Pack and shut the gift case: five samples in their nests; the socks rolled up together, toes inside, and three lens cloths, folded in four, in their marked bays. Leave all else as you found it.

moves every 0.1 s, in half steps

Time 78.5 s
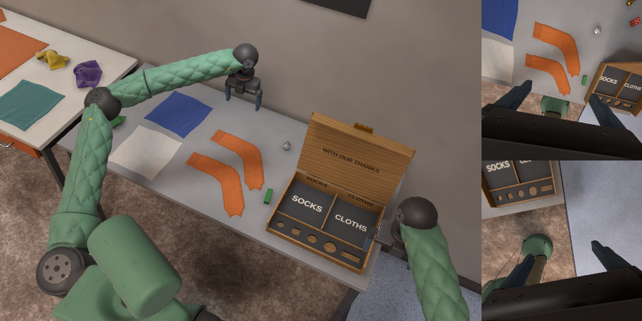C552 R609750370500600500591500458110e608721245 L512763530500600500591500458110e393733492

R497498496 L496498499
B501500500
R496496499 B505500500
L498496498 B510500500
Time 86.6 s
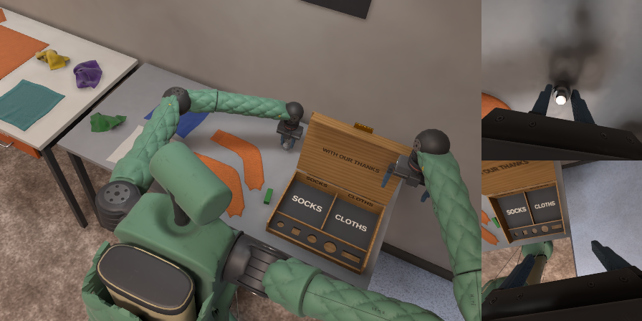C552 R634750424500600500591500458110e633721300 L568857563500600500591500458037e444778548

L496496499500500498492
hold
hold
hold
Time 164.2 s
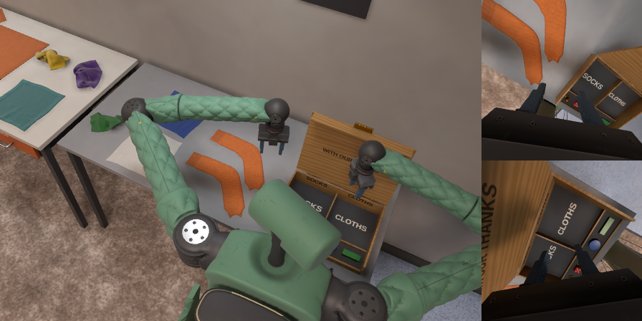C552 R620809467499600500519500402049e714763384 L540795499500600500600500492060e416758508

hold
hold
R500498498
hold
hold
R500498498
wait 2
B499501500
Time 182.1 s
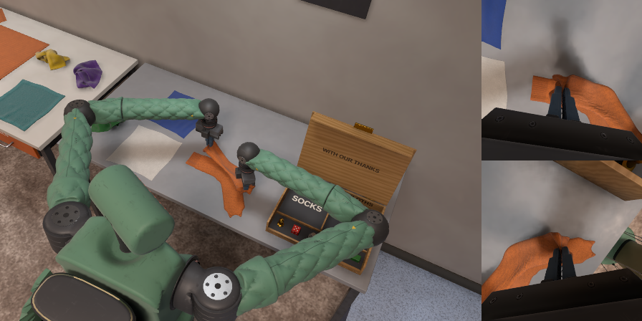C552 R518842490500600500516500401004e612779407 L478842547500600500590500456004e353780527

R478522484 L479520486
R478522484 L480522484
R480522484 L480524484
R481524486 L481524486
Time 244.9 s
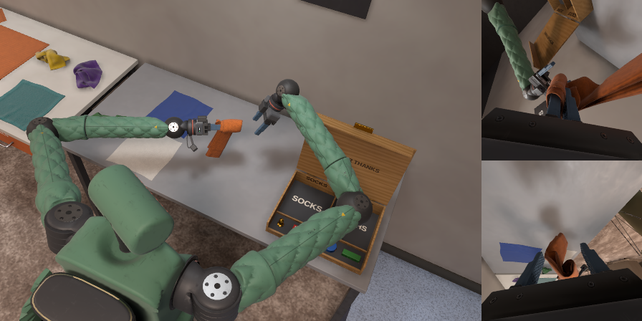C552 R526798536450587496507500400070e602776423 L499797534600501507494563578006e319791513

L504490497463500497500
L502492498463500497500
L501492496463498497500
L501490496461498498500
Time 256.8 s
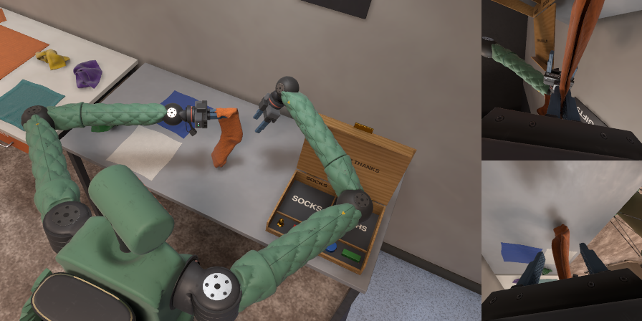C552 R527796536453588496507500400067e602774424 L499781535600501505495501600006e318777514

R505430497502502479500
R505416497503502475494
R502410498502502471500
R489414496502502471494
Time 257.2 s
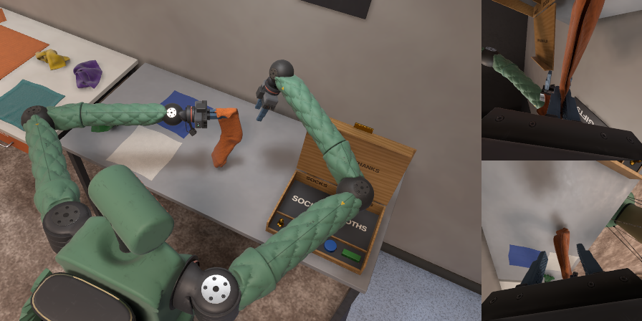C552 R527778536471596498506500400051e600761427 L498781535600501505495501600006e318777514

R473420495502502471500 L502498498
R452436496501500473494
R433450493501500475500
R421464492501500477494e446446546
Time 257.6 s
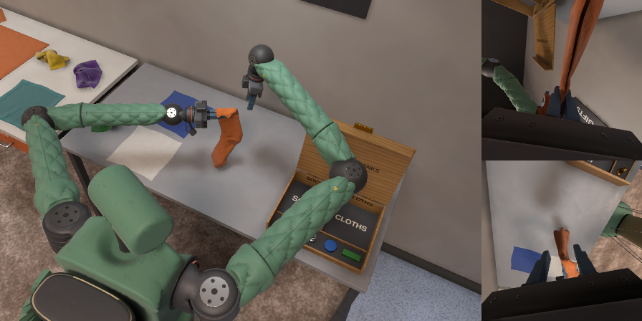C552 R516766535489599499505500400039e592747434 L498781536600501505495501600006e318778514

R419476492502500479500e446426536
R431494492501500484497e451440531
R445512493502500489500e463474528
R472526494501500496500
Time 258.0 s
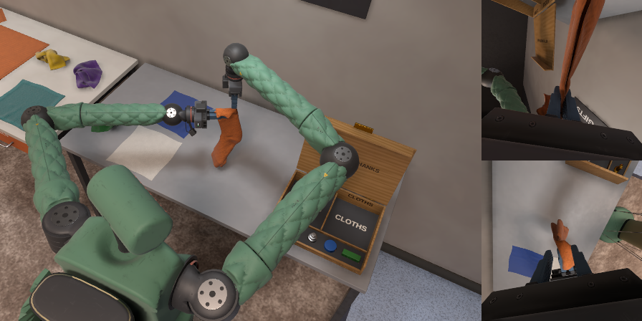C552 R503766535499600500505500400036e584735439 L498781535600501505495501600006e319777514

R491526496
R504516497
R502504498500500500500
R499496496
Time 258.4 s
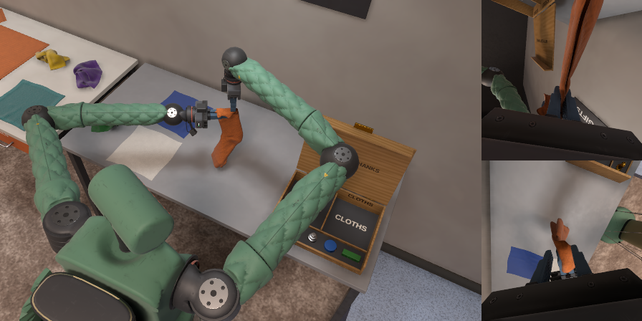C552 R503770535500600500505500400036e584736440 L499781536600501505495501600006e319777515

hold
hold
hold
hold
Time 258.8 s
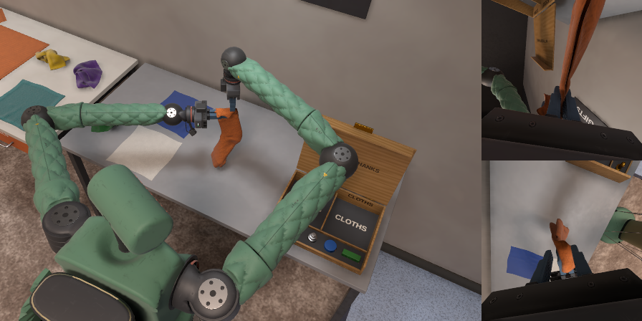C552 R502770535500600500505500400036e583736440 L498781535600501505495501600006e319777514

hold
hold
hold
hold
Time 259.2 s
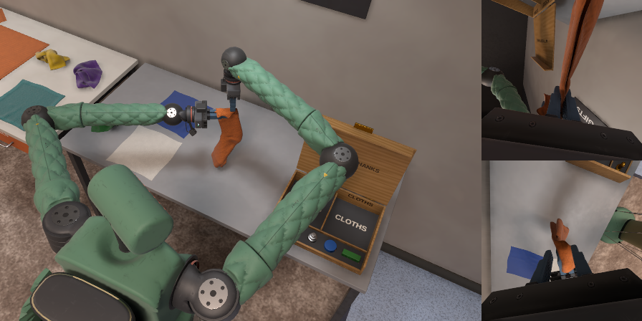C552 R502770535500600500505500400036e583736440 L498781535600501505495501600006e319777514

hold
hold
hold
hold
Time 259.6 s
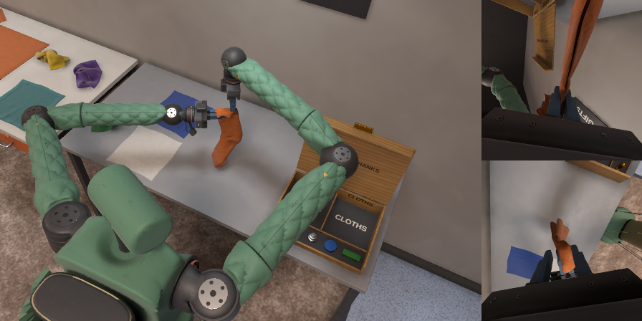C552 R502770535500600500505500400036e583736440 L499781535600501505495501600006e319777514

hold
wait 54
R502502498
R502508498
R501516496
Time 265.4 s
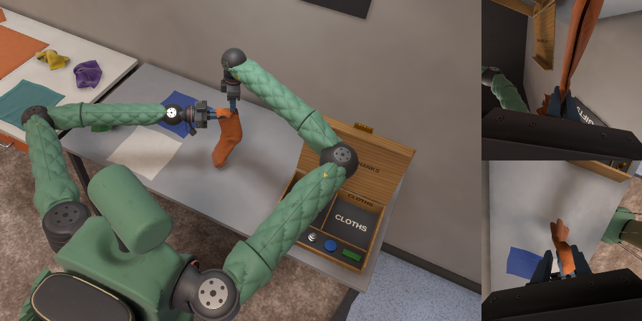C552 R502771535500600500505500400036e584737440 L498781535600501505495501600006e319777514

R501522496
R501528496
R499530496
R499528496
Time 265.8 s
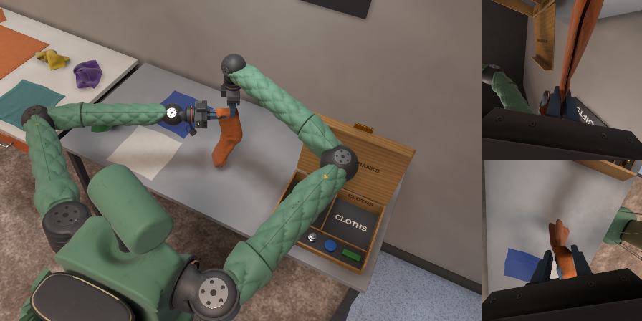C552 R502778534500600500505500400036e584740440 L499781535600501505495501600006e319777514

R502524498
R502516498
R500510498
R499504496
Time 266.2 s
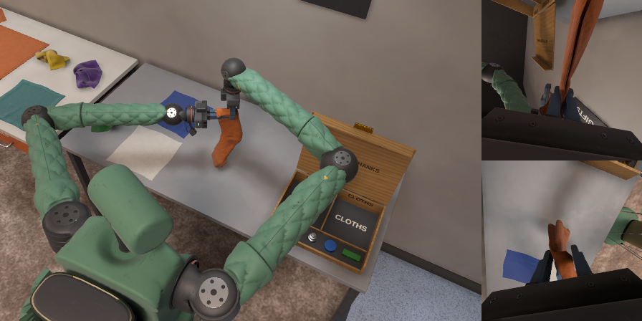C552 R502781535500600500505500400036e585742440 L499781535600501505495501600006e319777514

hold
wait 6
R502496498500500500494
hold
hold
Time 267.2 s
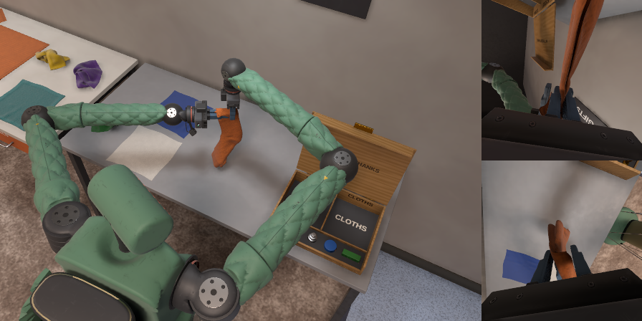C552 R502781535500600500505500400030e585742440 L498781535600501505495501600006e319777514

hold
R502498498500500500494
hold
R500496498
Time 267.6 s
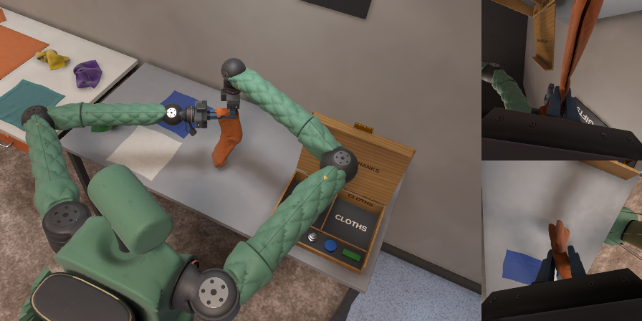C552 R502782535500600500505500400024e585742440 L498781535600501505495501600006e319777514

R500496498
hold
hold
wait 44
R502496498500500500494
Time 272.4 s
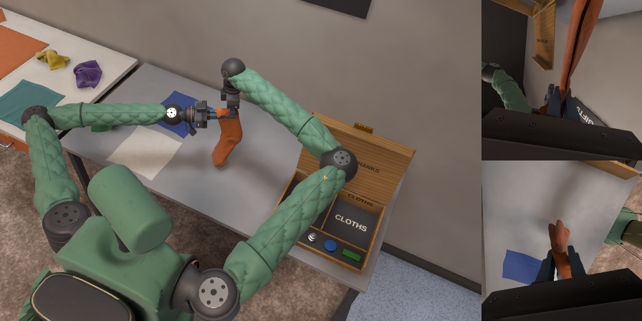C552 R502781535500600500505500400024e585742440 L498781536600501505495501600006e319777514

hold
hold
hold
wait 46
R500498498502500502494
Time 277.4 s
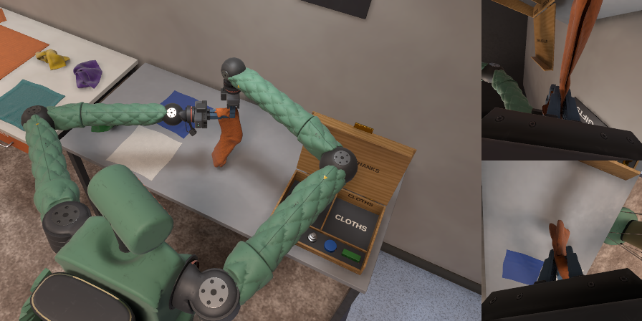C552 R502781535500600500505500400018e585742440 L498781535600501505495501600006e319777514

hold
R502498498500500500500
R502496498500500500497
hold
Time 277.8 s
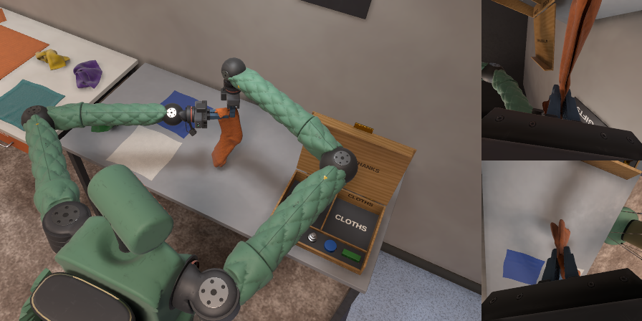C552 R502781535500600500505500400010e585742440 L498781535600501505495501600006e319777514

hold
R501498496500500500497
R502498498
R500498498500500500497
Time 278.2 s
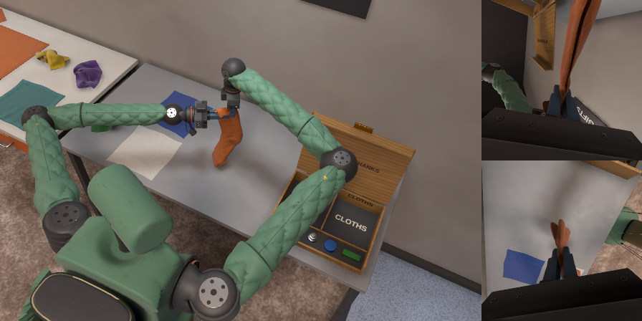C552 R502781535500600500505500400006e585742440 L498781535600501505495501600006e319777514

hold
R500496498
hold
hold
hold
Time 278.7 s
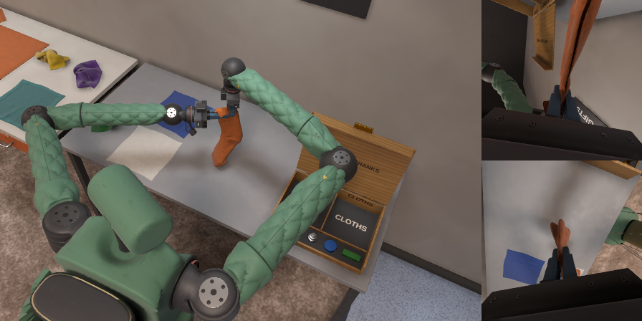C552 R502781536500600500505500400006e584742441 L498781536600501505495501600006e319777514

R502498498
L503496495500500500510
L503496495500500500505
hold
hold
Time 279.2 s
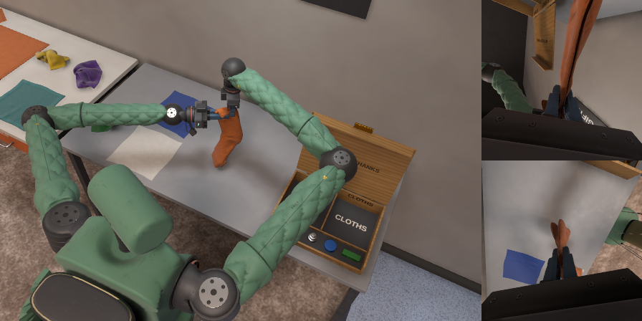C552 R502781536500600500505500400006e584742441 L499781535600501505495501600011e319777514

L501496496500500500512
hold
hold
hold
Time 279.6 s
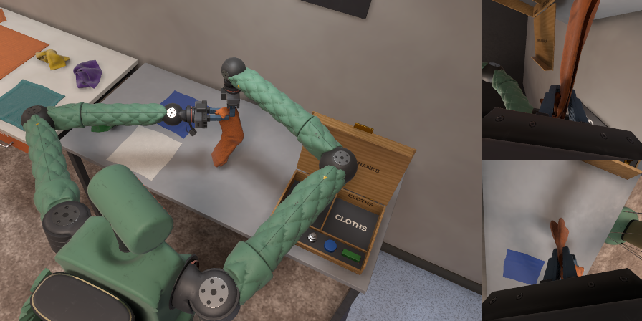C552 R502781536500600500505500400006e584743441 L498781535600501505495501600023e319777514

L501496496500500500512
hold
L501496496500500500511
hold
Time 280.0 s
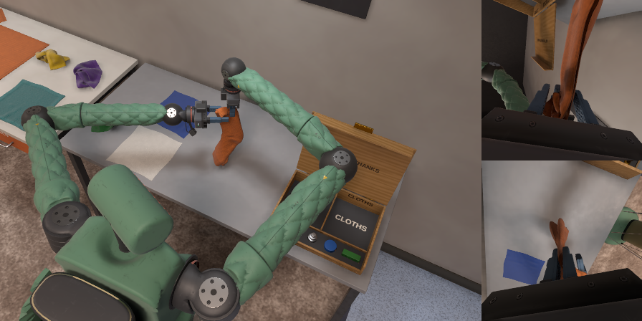C552 R502782536500600500505500400006e584743441 L498781535600501505495501600046e319777514

L504496497500500500512
hold
L501496496502500500512
hold
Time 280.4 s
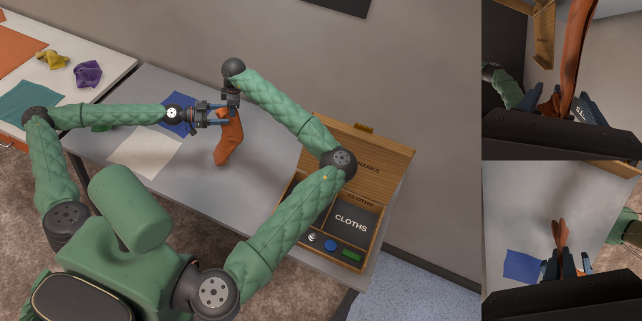C552 R502782536500600500505500400006e584743441 L499781535600500505495501600070e319778514

L501496496
hold
hold
hold
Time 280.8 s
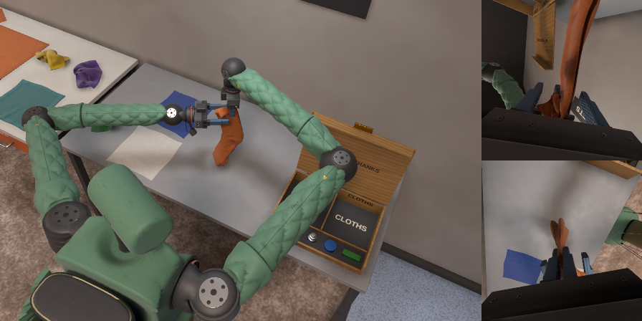C552 R502781536500600500505500400006e584743441 L498781535600500505495501600070e319778514

hold
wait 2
L501496496500500500504
hold
L501496496500500502509
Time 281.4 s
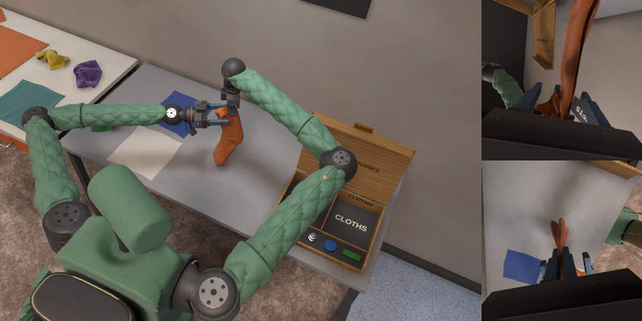C552 R502782536500600500505500400006e584743441 L498781535600500505495501600082e319778514

hold
L503496495500500500511
hold
L502496498500500500505
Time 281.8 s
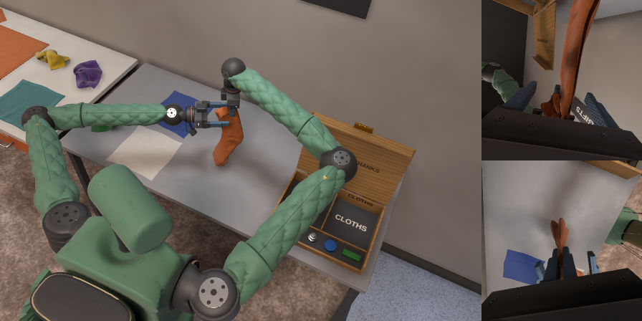C552 R502781536500600500505500400006e584743441 L499781535600500505495501600098e319778514

R501500496
R501502496
R501508496
R500512498
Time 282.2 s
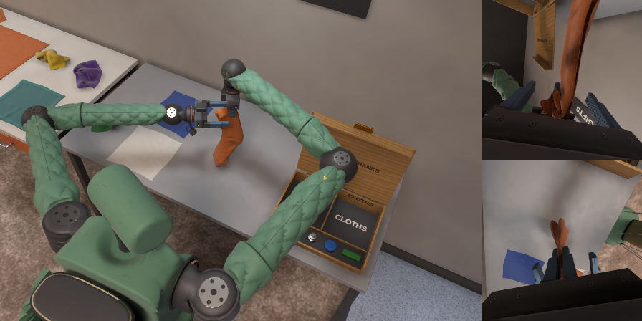C552 R502783536500600500505500400006e585743441 L498781536600501505495501600098e319778514

R502512498
R502510498
R501506496
R499504496
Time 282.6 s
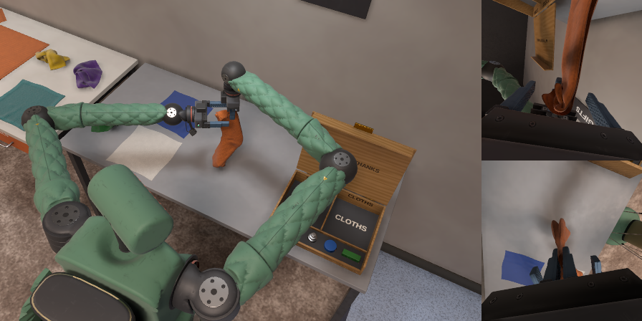C552 R502786536500600500505500400006e585745441 L498781536600501505495501600098e319778514

hold
hold
hold
hold
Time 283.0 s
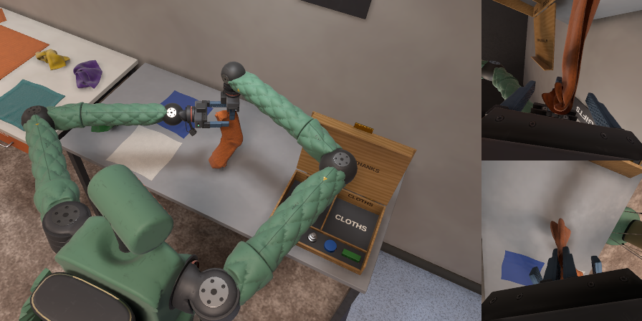C552 R502786536500600500505500400006e585745441 L498781536600501505495501600098e319778514

hold
hold
hold
hold
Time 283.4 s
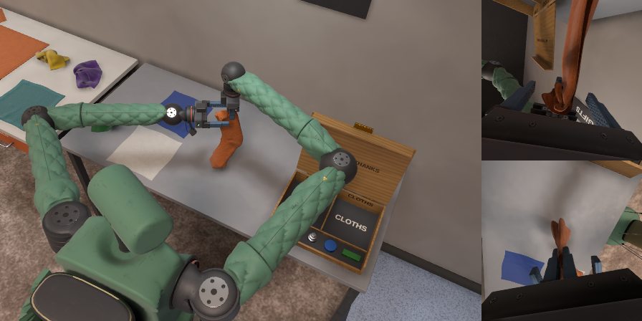C552 R502786536500600500505500400006e585745441 L498781536600501505495501600098e319778514

hold
hold
hold
hold
hold
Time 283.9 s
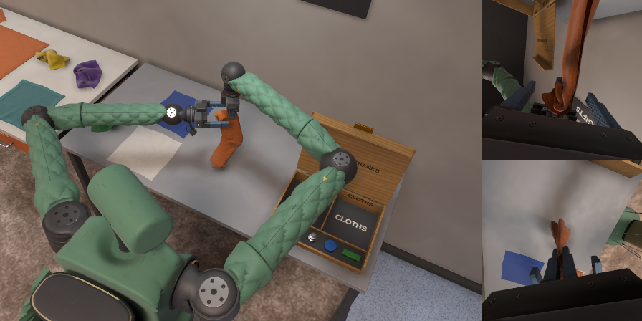C552 R502786536500600500505500400006e585745441 L498781536600501505495501600098e319778514

hold
hold
L501498496500500500494
R502494498
hold
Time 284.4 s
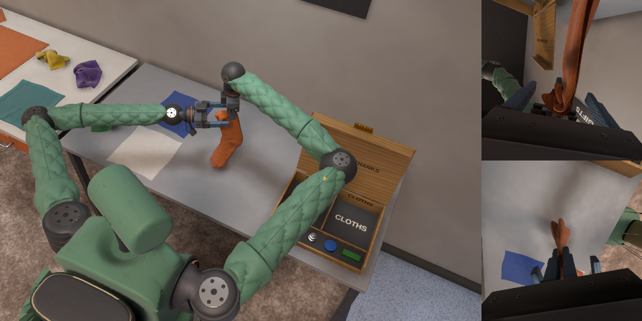C552 R502786536500600500505500400006e585745441 L498781535600501505495501600092e319778514

R501494496 L503494495500500500494
R501494496
L501496496500500500494
R502494498
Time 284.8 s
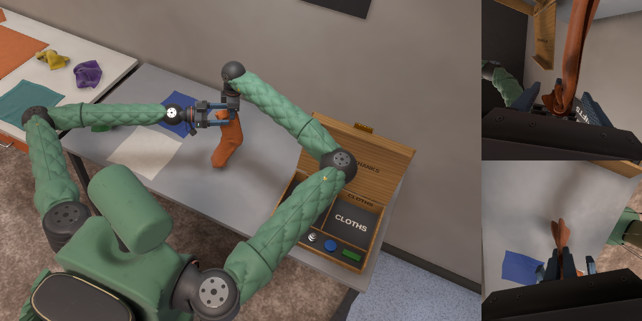C552 R502785536500600500505500400006e585744441 L499781535600500505495501600080e319778514

L501496496502500500494
hold
L503496495500500500494
hold
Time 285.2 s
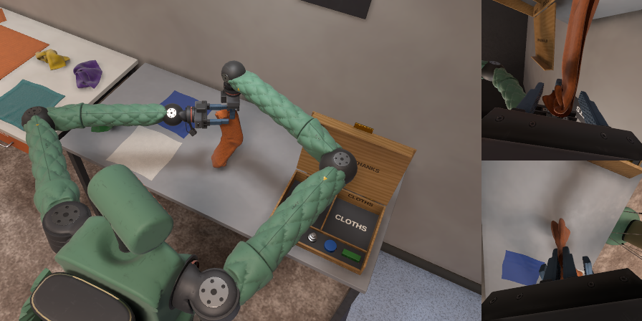C552 R502785536500600500505500400006e585744441 L498781535600500505495501600068e319778514

L502496498500500502494
hold
L501496496500500500497
hold
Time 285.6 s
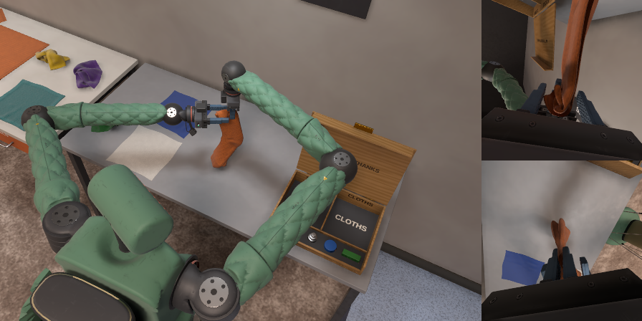C552 R502785536500600500505500400006e585744441 L498781535600501505495501600059e319777514

L501496496500500500494
hold
L501496496500500500496
hold
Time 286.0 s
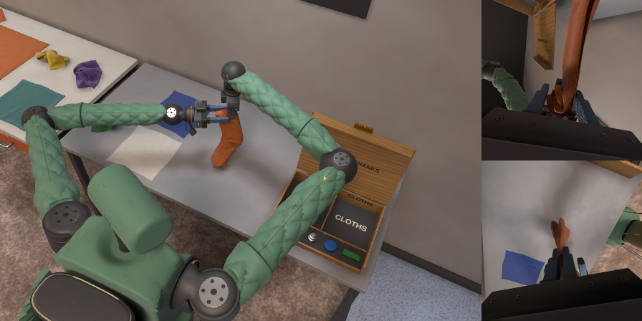C552 R502785536500600500505500400006e585744441 L498781535600501505495501600049e319778514

L503496495502500500494
hold
L502496498500500500496
L502496498
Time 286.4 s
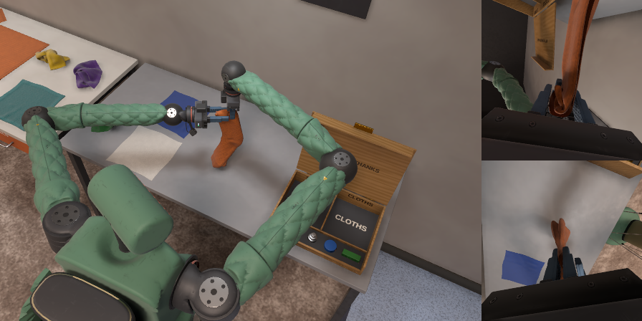C552 R502785536500600500505500400006e585744441 L499781535600500505495501600039e319778514

L501496496500500500494
hold
L501496496500500502496
hold
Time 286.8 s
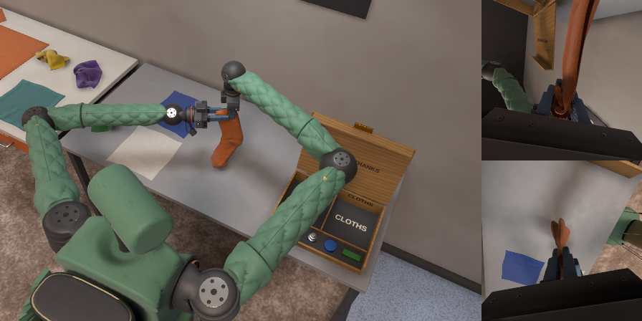C552 R502785536500600500505500400006e585744441 L498781535600501505495501600029e319778514

hold
hold
L501496496500500500494
hold
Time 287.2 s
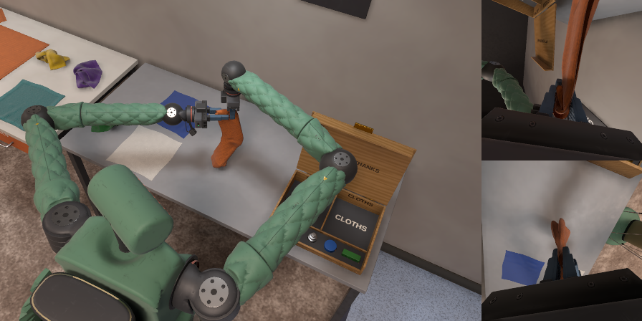C552 R502785536500600500505500400006e585744441 L498781535600501505495501600023e319777514

L501496496502500500496
hold
hold
hold
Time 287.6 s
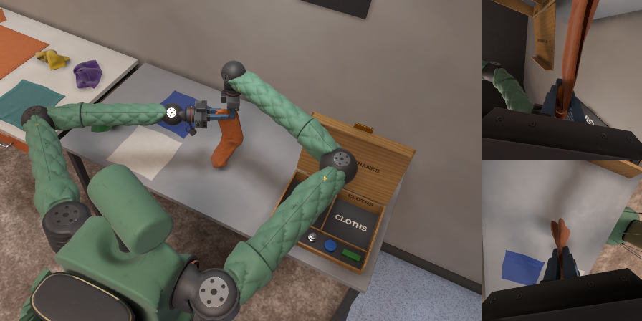C552 R502785536500600500505500400006e585744441 L498781535600501505495500600019e319778514

L504496497500500500494
hold
L503496495500500500497
L501496496
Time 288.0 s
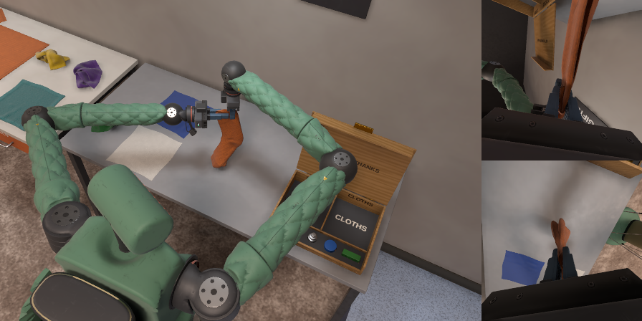C552 R502785536500600500505500400006e585744441 L499781536600501505495501600011e319778514

L501496496500500500497
hold
hold
L503496495500500500497
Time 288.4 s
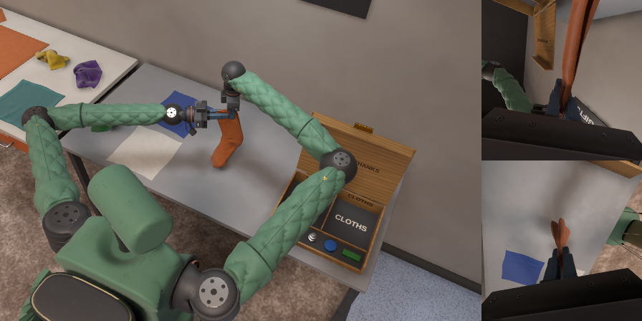C552 R502785536500600500505500400006e585744441 L498781535600501505495501600008e319778514

hold
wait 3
R499496496500500500504
hold
R500496498500500500514
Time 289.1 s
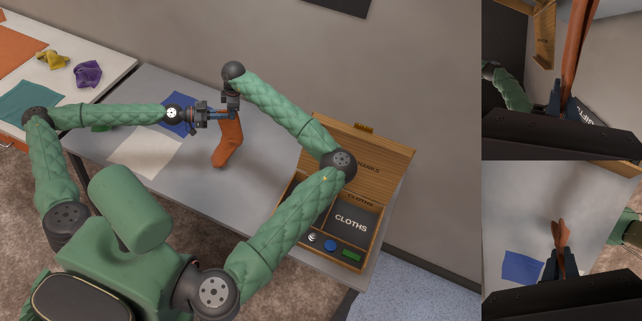C552 R502785536500600500505500400019e585744441 L498781535600500505495501600007e319778514

hold
R502498498500500500510 L502496498
hold
hold
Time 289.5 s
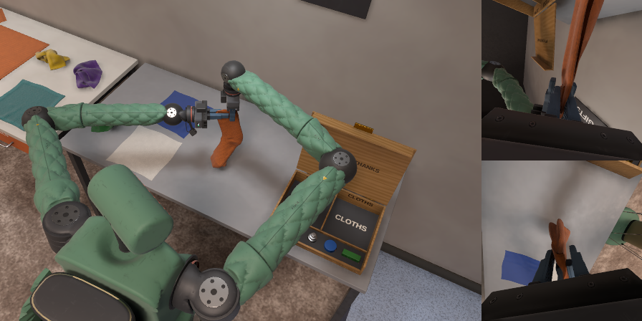C552 R502785536500600500505500400030e585744441 L499781536600501505495501600007e319778514

L501496496
hold
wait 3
R511486496500500500503
R524474497500500500510
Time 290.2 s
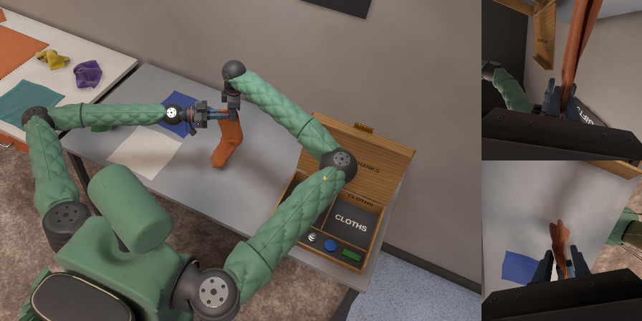C552 R503784536500600500505500400033e585744441 L498781536600500505495501600007e319778514

R543466499500500502500
R553464499501500506508
R545472499501500516500
R526484499499500527508
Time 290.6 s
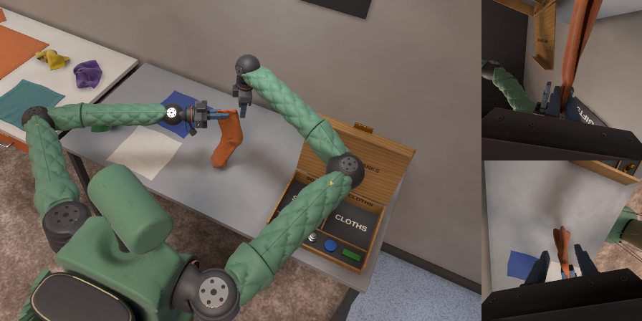C552 R512778536492600500505500400056e590744436 L499781535600501505495501600007e319778514

R518494498499500533500
R518492498497500535508
R520492498497500535500
R522492498499500535508e518548488
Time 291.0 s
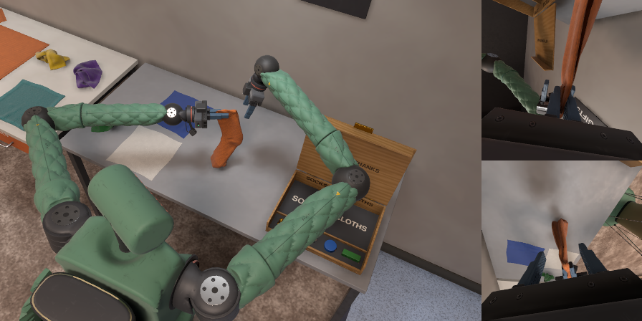C552 R516777537468595498505500400072e595753432 L498781536600501505495501600007e319778514

R522492498499500535500e516546489
R524492497499500535508
R526492499499500535500
R526494499499500533507
